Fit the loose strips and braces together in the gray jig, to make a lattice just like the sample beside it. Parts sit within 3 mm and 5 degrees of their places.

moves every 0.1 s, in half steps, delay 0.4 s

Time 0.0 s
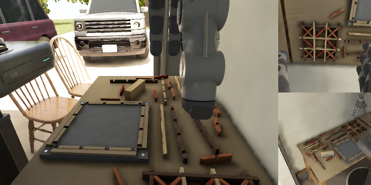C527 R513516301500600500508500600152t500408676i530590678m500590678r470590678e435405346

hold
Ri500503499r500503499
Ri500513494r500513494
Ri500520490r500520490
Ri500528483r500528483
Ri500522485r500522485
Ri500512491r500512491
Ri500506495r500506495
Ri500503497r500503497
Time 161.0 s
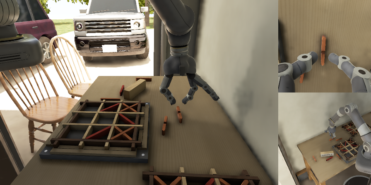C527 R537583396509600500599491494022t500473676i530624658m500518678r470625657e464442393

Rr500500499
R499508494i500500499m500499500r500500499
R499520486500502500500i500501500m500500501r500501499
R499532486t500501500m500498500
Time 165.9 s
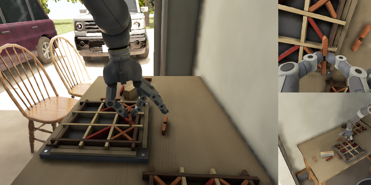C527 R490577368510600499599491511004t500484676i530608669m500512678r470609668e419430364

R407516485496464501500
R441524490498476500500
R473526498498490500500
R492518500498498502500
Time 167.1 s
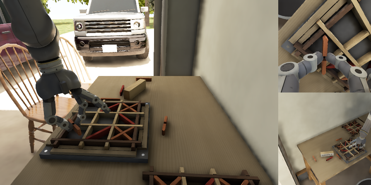C527 R445582361512599500575491566004t500484676i530608669m500512678r470609668e406420360

R497504505
R497504503505500503500
R500504500508500507500
R501504496508500507500
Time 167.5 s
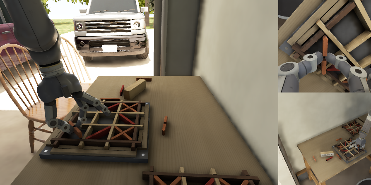C527 R446585361512599500575491566004t500484676i530608669m500512678r470609668e409422361

R502504498508500507500
R502508500
R503514497
R502516498502500500500
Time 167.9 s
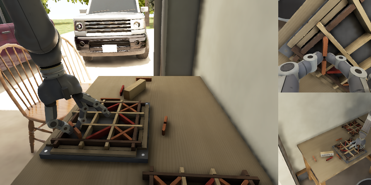C527 R445586362510600502575491565004t500484676i530608669m500512678r470609668e409423357

R500514500t500503499i500500501m500496498r500499501
R500510500t500501500i500500501m500498500
Rt500499500i500499500m500501500r500500499
Rt500498500i500499500m500502500r500500499
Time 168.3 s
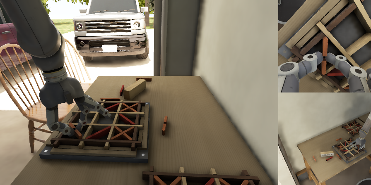C527 R446587361507600506575491565004t500484676i530608669m500512678r470609668e411425351

Rt500496500m500504500r500501499
Rt500495500m500505500r500501500
Rt500497500i500509494r500508495
Rt500498500i500511493r500511493
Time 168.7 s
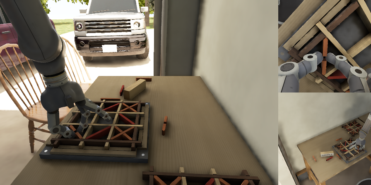C527 R446590361507600507575491565005t500484676i530608669m500512678r470608669e412427350

R500490500t500498500i500511492m500502500r500512492
R500472500i500509493r500508494
R515452503500506500500i500507495r500505496
R545438511500518500500i500505496
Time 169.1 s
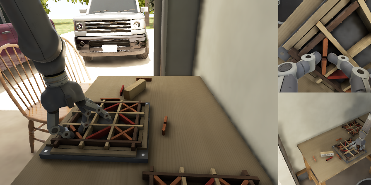C527 R446590361507600506575491565014t500480676i530609668m500517678r470610667e412427350

R580446520500530500500r500504496
R608472526500538502500r500502498e526512527
R623494529500544502500e552532532
R625502529500546500500r500503497e559540539
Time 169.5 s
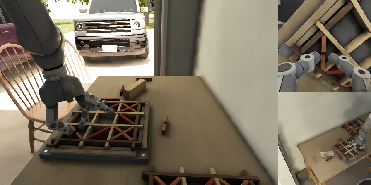C527 R447584362507600506577491564017t500478676i530622659m500519678r470622660e407423350

R623500531500544498500e558542541
R621500532500544498500e554548544
R623500529498544498500e555554546
R623500529498544498500e555560546
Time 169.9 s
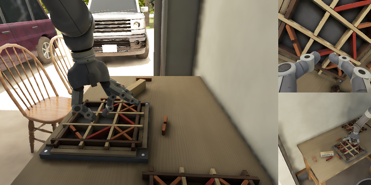C527 R469577367508600504592491539018t500478676i530624657m500519678r470622659e411425355

R616506529500542498500e555566546
R605520525500538498500e552576542
R579532518499528496500
R540538508499514496500
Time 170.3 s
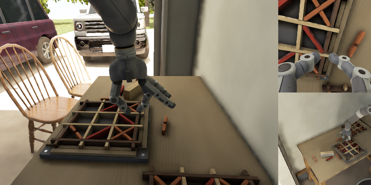C527 R497577373508600501600492506018t500478676i530624657m500519678r470622659e424436365

R512528499500504498500
R500514498
R500504498500500498500
hold
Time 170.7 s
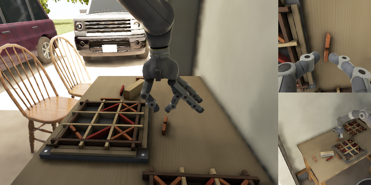C527 R519581379507600498597492477018t500478676i530624657m500519678r470622659e436452373

hold
R498512492t500501500m500499500
R497526486
R498536488
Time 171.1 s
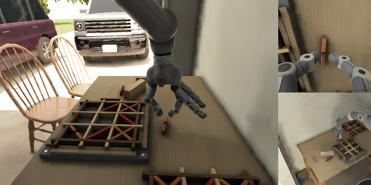C527 R521585379508600498596492475018t500478676i530624657m500519678r470622659e437455374

R499538494t500501500
R500530498
R500516500t500505500m500495500r500502498
R500508500t500506500m500494500
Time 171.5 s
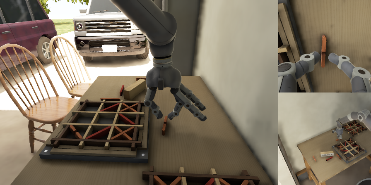C527 R521588378508600498596492475017t500479676i530624657m500519678r470622659e438457374

Rm500494500
Rt500506500m500494500
Rt500501500m500497500
Rt500503498i500498502m500495497r500502498
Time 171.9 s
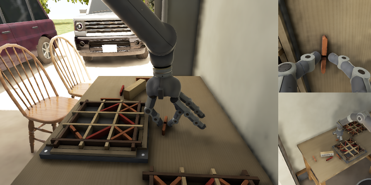C527 R521594377508600498596491475014t500480676i530624657m500517678r470622659e440461373

Rt500503498i500494505m500494497r500499501
R498498500t500506498i500493506m500492497r500497502
R498480500i500492506m500493498r500497503
R496456501t500505499i500492506r500497502
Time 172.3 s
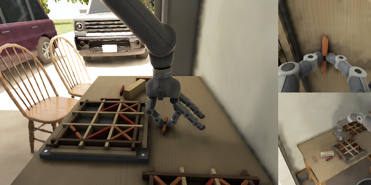C527 R521594377508600498596491475005t500485677i530624657m500513679r470621660e440461373

R481426506500492500500i500492506r500495504
R456412515498482500500
R419438525498470500500i500495503r500495503
R391476535496460501500i500497501r500498501
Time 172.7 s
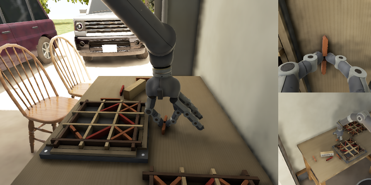C527 R520593377508600498596491475004t500485676i530618663m500512679r470618663e439460373

R380496540494454501500i500498501r500498501
R380500540494454501500r500496502
R378502540496454501500
R378502540496454501500
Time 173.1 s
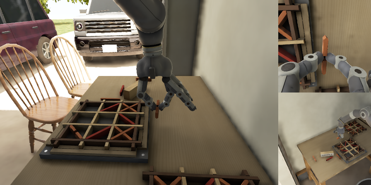C527 R511577380509600498599490488004t500485676i530610668m500512679r470613667e430443373

R380500540496454501500
R382500539496456501500
R389506536496458501500
R402514531496462501500
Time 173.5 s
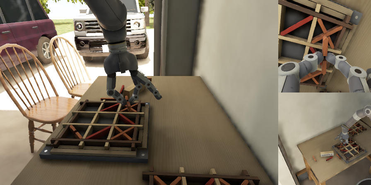C527 R484577389511599498597490524004t500485676i530608669m500512679r470608669e419429376

R437524520498476500500
R473528510500490500500
R492520502
hold
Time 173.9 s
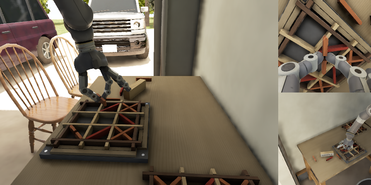C527 R457577397513599499582490556004t500485676i530608669m500512679r470607669e408420383

hold
hold
R502504500500500502500
R500510500
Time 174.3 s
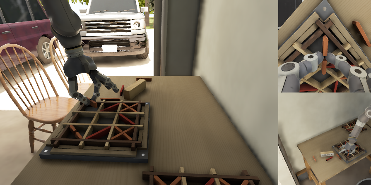C527 R449582400513599500575490566004t500485676i530608669m500512679r470607669e408421389

R500512500
R500512500
R497508503
R495504505502500500500
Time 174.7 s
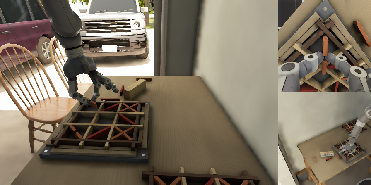C527 R449583400513599500575491565004t500485676i530608669m500512679r470607669e408421388

R497502503505500503500
R500504498508500507500
R503506497510500508500r500501500
R503506497509500506500i500501499r500502499
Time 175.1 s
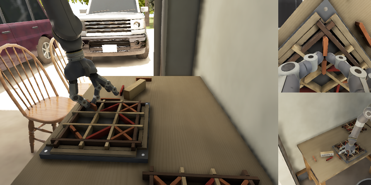C527 R448585400512599500575491565004t500485676i530608669m500512679r470607669e410423390

R502508498i500502499
R500512500
R500514500
R502514500t500503499m500495498
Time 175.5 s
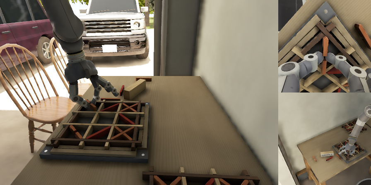C527 R448586401508600505576491565004t500485676i530608669m500512679r470608669e413424381

R500510500t500501500m500498500
R500504500t500499500m500501500
Rt500498500m500502500
Rt500496500m500503500
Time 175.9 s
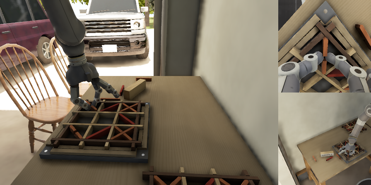C527 R448588400507600507576490565004t500485676i530610668m500512679r470609668e416426378

Rt500495500m500504500
Ri500507495m500505499r500507495
Rt500497499i500510492r500511492
Ri500511491m500502499r500512491
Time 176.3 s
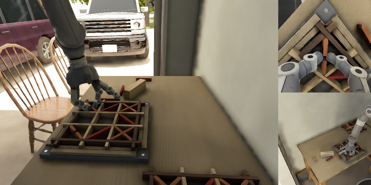C527 R448590400507599507576490565007t500484677i530610668m500514679r470609668e417427379

R500494500i500508493m500502500r500509493
R500476500t500499500i500506496m500501500
R504456511500496502500
R520440537500490502500i500502499r500502499e472474473
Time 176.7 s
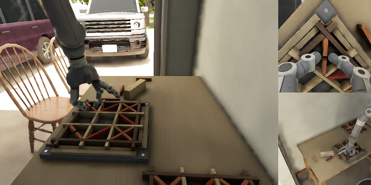C527 R448590400507599507576490565016t500479676i530617663m500518678r470617663e417427379

R536442564500484500500e483484489
R550468590500480500500e511510514
R557494604498476500500e535532531
R560502610500474500500r500501499e543542538
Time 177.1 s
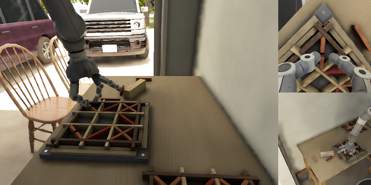C527 R449583402507600507574490566017t500479676i530624657m500519678r470624658e413424376

R560500608500474500500e541544538
R559498606500474500500r500502498e539548541
R560500608502474500500e540552543
R560500608502474498500e538554545
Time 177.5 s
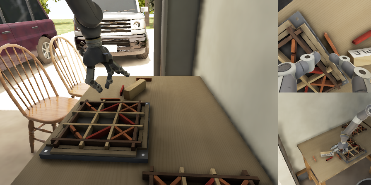C527 R461577423505600507562491578018t500479676i530625657m500520678r470623658e415425379

R559500606502474498500
R557500606502474498500
R557500606500476498500
R557500606500476498500
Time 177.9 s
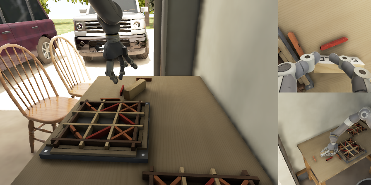C527 R474577447503600508545491589018t500479676i530625657m500520678r470623659e424436388

R556502601502476498500
R549514586502478498500
R542524571502484498500
R526530544502490498500
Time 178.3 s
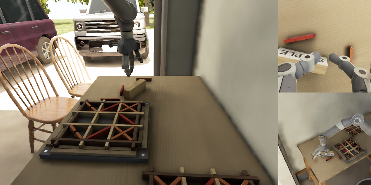C527 R487577471501600508527492596018t500479676i530625657m500520678r470623659e432451401

R512530518
R504516501
R502504500
hold
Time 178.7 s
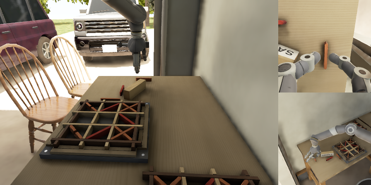C527 R496581489500600508512492599018t500479676i530625657m500520678r470623659e434471416

hold
R510512498t500501500m500499500r500502498
R518526496r500503497
R514538497
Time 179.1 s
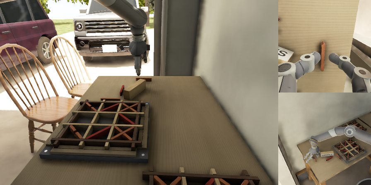C527 R497584490501600509511491599018t500479676i530625657m500520678r470623659e434476418

R506540499
R502530500
R500518500t500504500m500496500r500502498
R500508500t500505500m500495500
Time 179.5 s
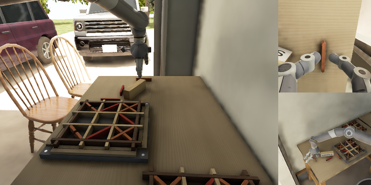C527 R500588489501600509511491599016t500479676i530625657m500519678r470622659e435480419

Rt500505500m500495500
Rt500505500m500495500
R502500500t500501500m500499500
Rt500503499i500498501m500494498r500502499
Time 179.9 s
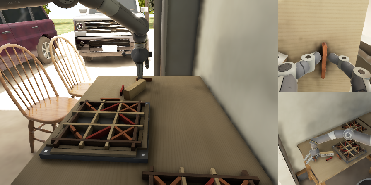C527 R500594489501600509511491599013t500481676i530625657m500517678r470622659e435485420

Rt500503498i500495504m500494497r500498501
R500498500t500505498i500494505m500492497r500496503
R500482500i500496503m500493498r500492506
R498462498i500499501r500492506
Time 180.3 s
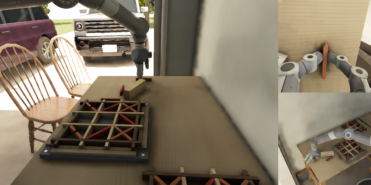C527 R500594489501600509511491599007t500484676i530624657m500515679r470621660e435485420

R491432488500496500500r500492506
R484416471500492500500i500502499r500493505e499414455
R470436447500488498500e501408436
R458472427500482498500e499416429
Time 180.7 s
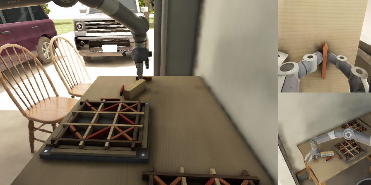C527 R500592489501600509511491599006t500484676i530614666m500514678r470616664e435484420

R450490417500478500500
R444496408500476500500t500504499i500499501
R442500398500474498500
R440500398500474500500
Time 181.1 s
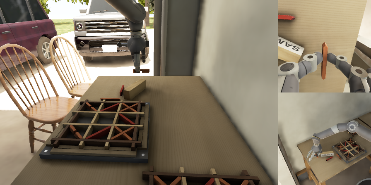C527 R495578481502600509503491600006t500484676i530614666m500514679r470609669e435467410

R440500398500474500500
R442500398500474498500
R442500400500476500500
R440500398500476500500
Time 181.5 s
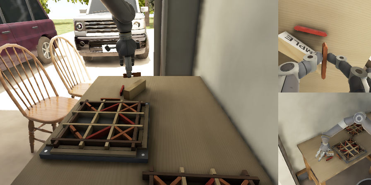C527 R482577460502599510484491598006t500484676i530614666m500513679r470608670e433450393

R442500398500474500500
R442500400502474500500e468470425
R440500400502474500500e465472424
R442500398500474498500e460474429
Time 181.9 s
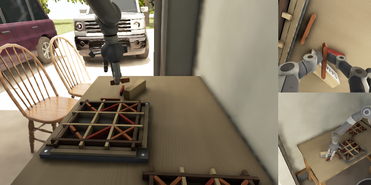C527 R471577440502599511467490594006t500484676i530614666m500513679r470608670e427438377

R445506403500476498500e464480436
R450514417502480500500e472490445
R464522438500484500500e488500464
R483528467e505510487
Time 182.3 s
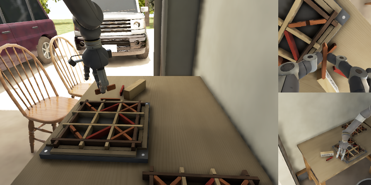C527 R456577414501599513447490584006t500484676i530614666m500513679r470608670e419430361

R494522491e513512501
R498510500500500502500e507506505
R500502500e503500503
Re500500502
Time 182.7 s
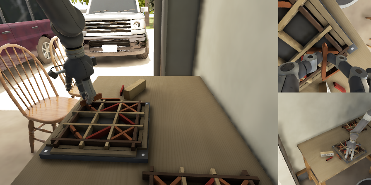C527 R447580399501599514435490576006t500484676i530614666m500513679r470608670e413428349

hold
R500502500
R498504500
R498508502
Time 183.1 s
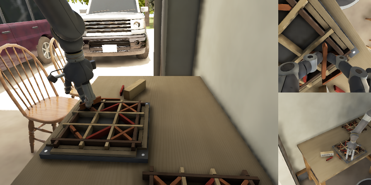C527 R446583397500599514435490575006t500484676i530614666m500513679r470608670e414429349

R500512502
R500510498
R497504495
R495502497497500503500
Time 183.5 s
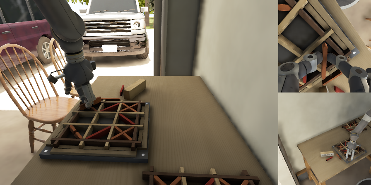C527 R446584397500599514435490575006t500484676i530614666m500513679r470608670e414429349

R498502500493500508500
R502502502492500510500
R502502502494500509500
R500504502495500505500
